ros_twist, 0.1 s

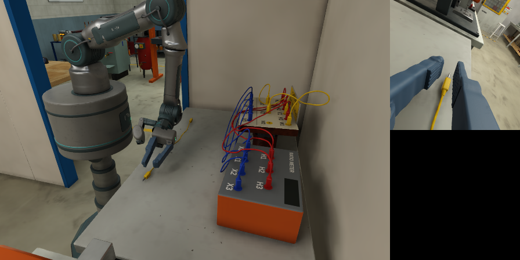R 323 -348 57, -25 -90 -35, -97 21 14, 21. Base. Camera 502 -1032 532, -2 89 -46, 100 1 -2

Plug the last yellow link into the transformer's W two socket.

twist: {linear: {x: -0.010, y: -0.004, z: -0.027}, angular: {x: -0.03, y: 0.02, z: 0.03}}
gripper: {position: 0.021}
cmd_vel: {linear: {x: 0.000, y: 0.000}, angular: {z: 0.00}}
